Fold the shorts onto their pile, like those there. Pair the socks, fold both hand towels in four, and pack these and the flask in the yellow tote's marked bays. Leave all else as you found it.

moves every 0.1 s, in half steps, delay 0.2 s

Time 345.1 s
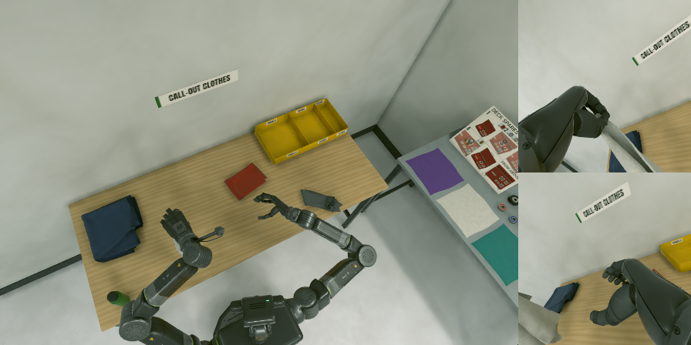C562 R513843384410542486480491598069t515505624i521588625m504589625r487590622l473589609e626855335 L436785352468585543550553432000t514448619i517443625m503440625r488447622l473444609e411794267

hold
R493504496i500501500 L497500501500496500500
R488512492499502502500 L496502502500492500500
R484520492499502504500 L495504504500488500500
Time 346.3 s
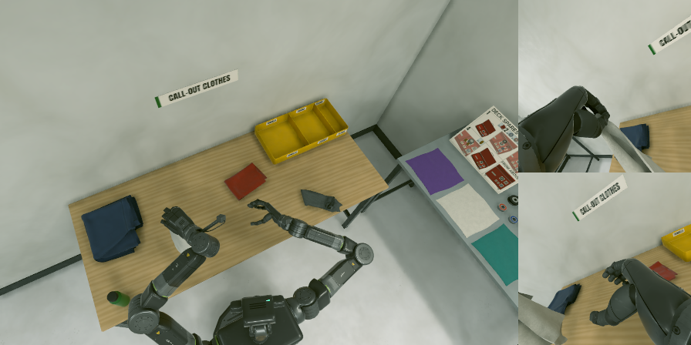C562 R504856381406533490487493599071t515504624i521590625m504590625r487590622l473589609e624861338 L433789355458585533566553447000t513448619i517443625m504440625r488447622l473444609e419791274

R474534485498504506500l499503499 L491506506502480501500e535480502
R476532486498506506500 L491506506502480501500e529490510
R476530486497506508500r500501500 L491506506500480500500e528496519
R474532488497504508500 L492508509500480500500
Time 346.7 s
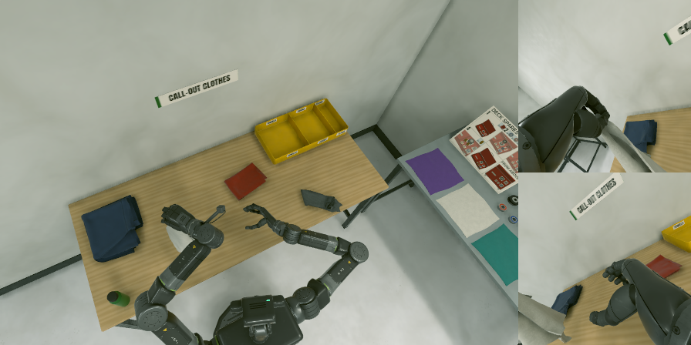C562 R499862378405529492490493599072t515503624i521590625m504590625r487590622l473592608e621868340 L432790357454585527573553457000t513448619i517443625m504440625r488447622l473444609e425788275

R473534487498504506500 L491508511500480500500
R473534487498504506500 L490506508500480500500e533496519
R474534485498504506500t500499500i500501500m500501500r500501500l500501500 L490506508500478500500e538492515
R476532486498506506500 L491506506500478500500e536496519
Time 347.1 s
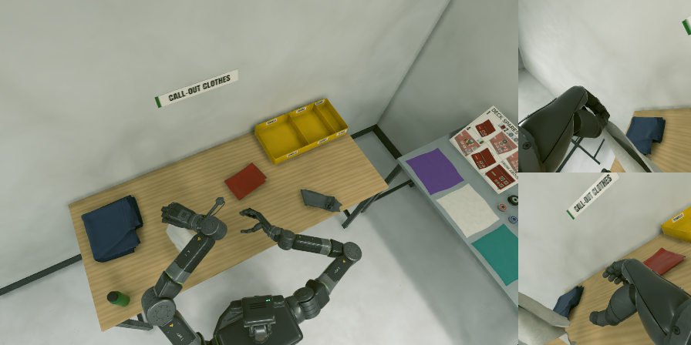C562 R493870376403523495494495600072t515503624i521590625m504590625r487591622l472592608e616879341 L429792360450585519579553470000t513448619i517443625m504440625r488447622l473444609e431788279

R476532486497506508500 L491506506500480500500e529504524
R474534485497504508500 L490508508500480500500e528510526
R473534487498504506500 L490508508500480500500e534508525
R473534487498504506500 L492506509502480501500e534508525
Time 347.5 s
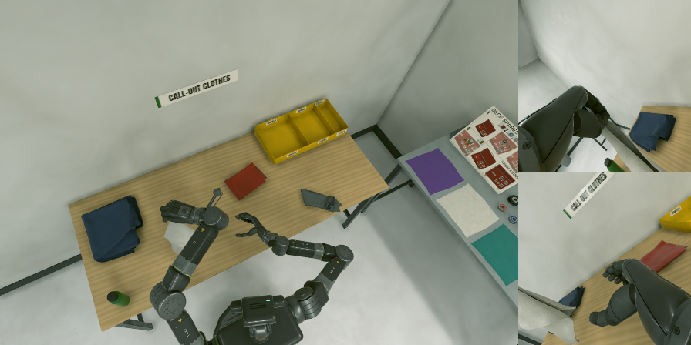C562 R488877374402519498498496600074t514503624i521591625m504591625r487592622l473592608e610891339 L428794361448585512583553481000t513448619i517443625m504440625r488447622l473444609e438788284

R476532486498504506500 L493504507502480501500e533512527
R476532486498506506500e472546481 L491506506500480500500e536514529
R476534486498506506500t501499500i500501500m500501500r500501500l500502499 L490508508500480500500e539516528
R476530489497504505500 L490506508500482500500e540514527
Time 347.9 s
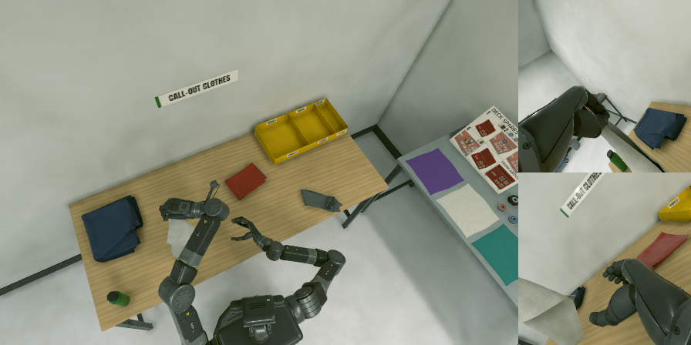C562 R483884372401514501501497600074t514503624i521591625m504591625r487592622l473592608e603902335 L426796363447585504585553494000t513448619i517443625m504440625r488447622l473444609e445791290

R477526487497504505500t500499500 L491506506500484500500e538516525
R483520489499504504500 L493504503500486500500e532516521
R487516491499502504500l499503499 L496502499500490500500
R492506494 L498498499502494501500
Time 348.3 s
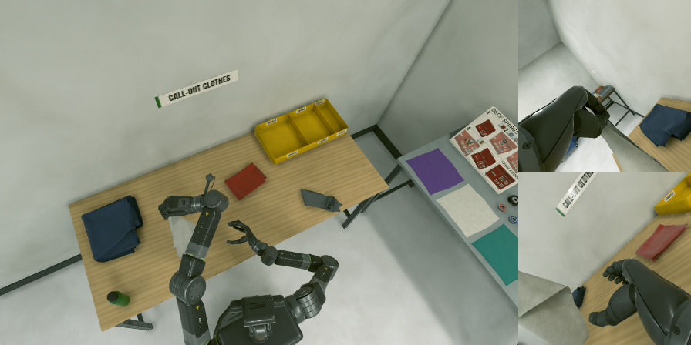C562 R478891369401510505505500600076t515502624i521592625m504592625r487593622l473591608e598910330 L424798365447585496585553505000t513448619i517443625m504440625r488447622l473444609e453794295

hold
R499498497
L498498496
hold
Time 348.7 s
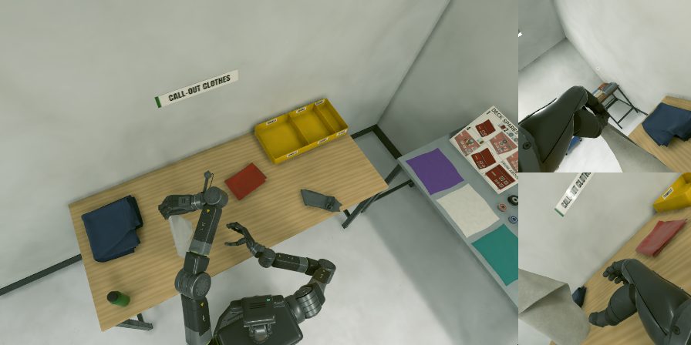C562 R477892369400509505505500600076t515502624i521592625m504592625r487593622l473594608e596912329 L424798365447585496584553508000t513448619i517443625m504440625r488447622l473444609e454795296

hold
hold
hold
hold
